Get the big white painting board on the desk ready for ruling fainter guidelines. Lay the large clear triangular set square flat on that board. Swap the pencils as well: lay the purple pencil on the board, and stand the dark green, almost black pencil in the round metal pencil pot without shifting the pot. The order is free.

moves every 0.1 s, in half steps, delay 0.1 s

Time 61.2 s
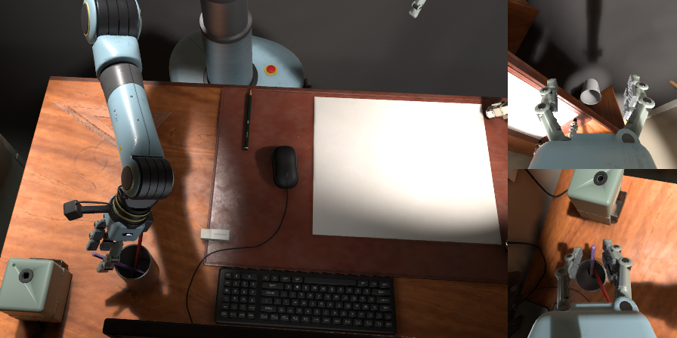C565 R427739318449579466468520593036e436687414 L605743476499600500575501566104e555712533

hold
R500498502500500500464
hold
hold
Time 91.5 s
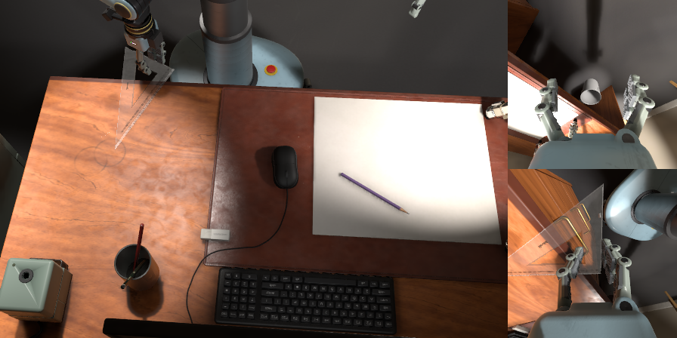C565 R435771452500600500547500588032e368691489 L605743476499600500575501566104e555712532

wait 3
R500502500
hold
hold
R500480500
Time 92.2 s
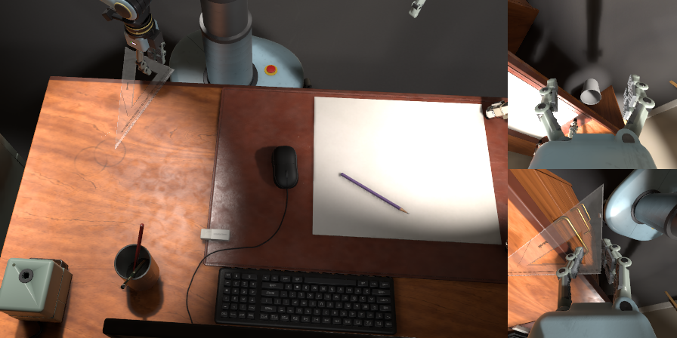C565 R435771452500600500547500588031e368691489 L605743476499600500575501566104e555712533

R504460498500498498500
R517448490500492500500
R535450478500486500500
R563460463500476498500
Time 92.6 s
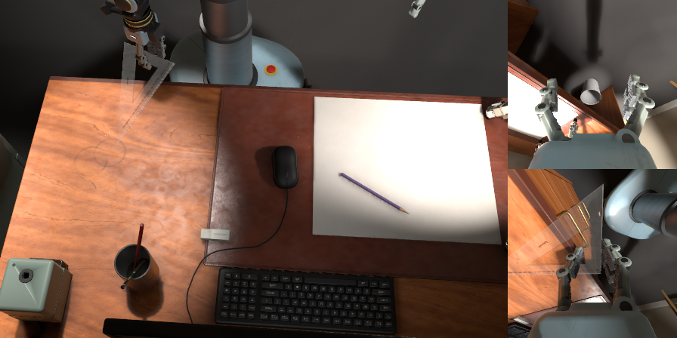C565 R437763451500600500543500590031e366688483 L605743476499600500575501566104e555712533

R582474451500468498500
R593482446498464498500
R597482447498464498500
R597482445498464500500
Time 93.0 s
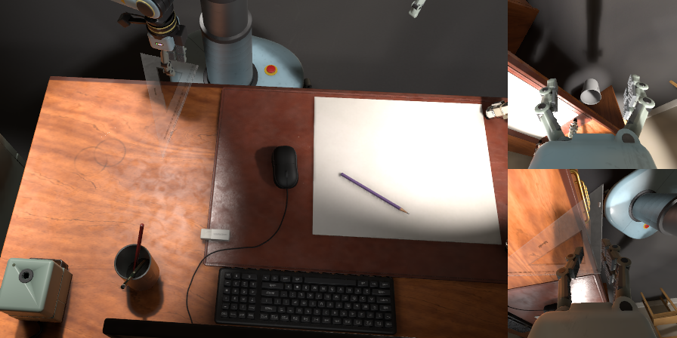C565 R456757439502600500519499598031e389710482 L605743476500600500575501566104e555712533

R597482445496464500500
R595484444496464498500
R595484446496464498500
R595484446496462498500
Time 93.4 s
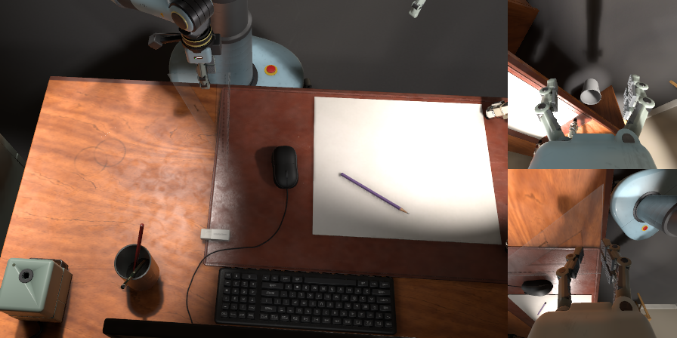C565 R473754429502600500496500600031e412721480 L605743476500600500575501566104e555712533

R596486449496462500500
R598488451496462500500
R598490453496464500500
R597492457496464498500
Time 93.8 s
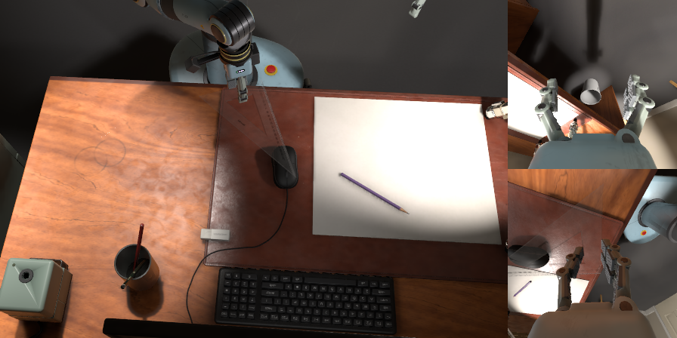C565 R493752418503600500469501595031e439723474 L605743476500600500575501566104e555712533

R597494459498462498500
R597498463498462500500
R597502465496462500500
R598506473496464500500
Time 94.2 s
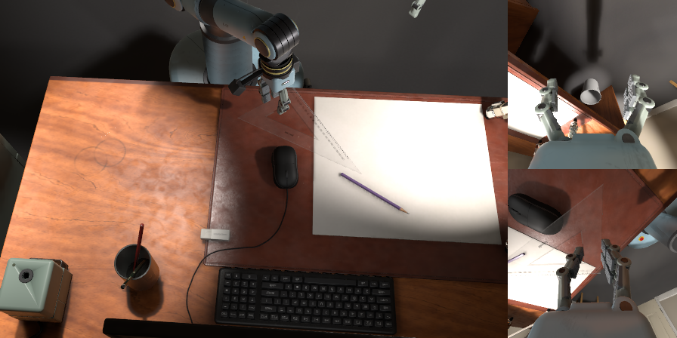C565 R514751409502600500444501583031e460718467 L605743476500600500575501566104e555712533

R597510477498464500500
R599516483498462502500
R598522489500462502500
R597524493500464502500
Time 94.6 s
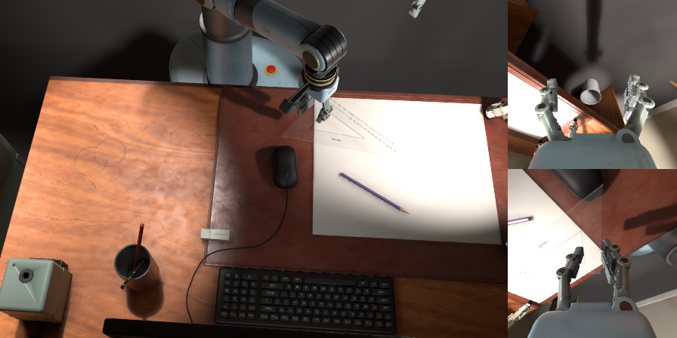C565 R537754404499600501422499562031e481706459 L605743476500600500575501566104e555712533

R593526492500466500500
R577532493500472500500
R555540494500478498500
R528544497498488498500
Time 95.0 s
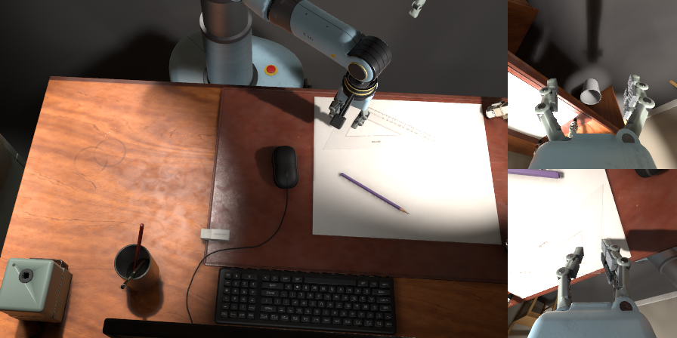C565 R552760403497600502411496546031e491695453 L605743476500600500575501566104e555712533

R508542499
R500528500
hold
hold
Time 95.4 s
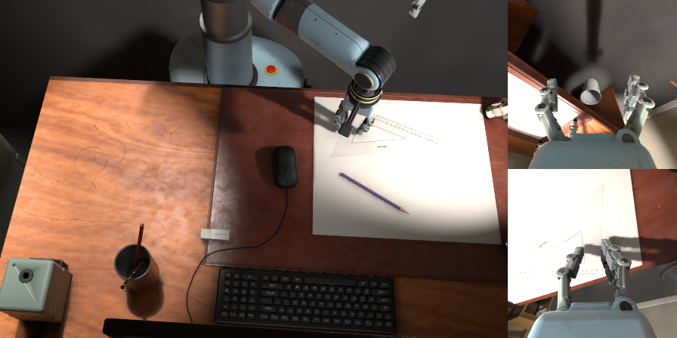C565 R555766402498600501410498543031e495689449 L605743476499600500575501566104e555712533

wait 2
R498500500
R498502500
R498506498
R498510498
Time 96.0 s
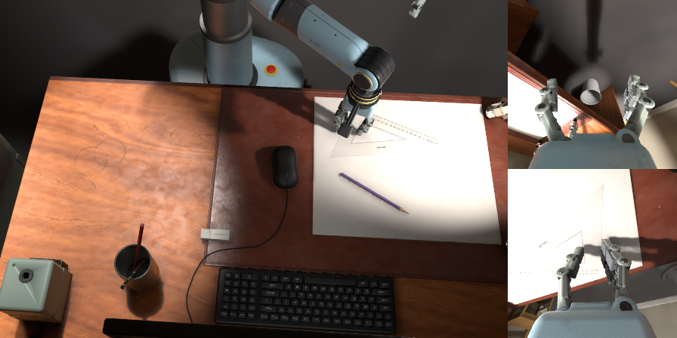C565 R555767402498600501410498543031e495689449 L605743476499600500575501566104e555712533

R500512498
R500510500
R500498500
hold
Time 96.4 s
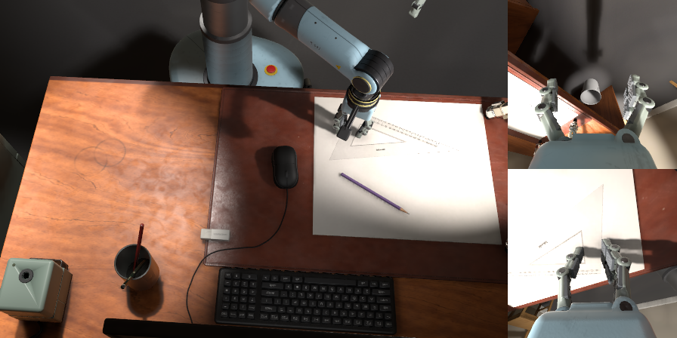C565 R555769402498600501410498543031e495687447 L605743476499600500575501566104e555712533

hold
hold
hold
hold
R500500500500500500514
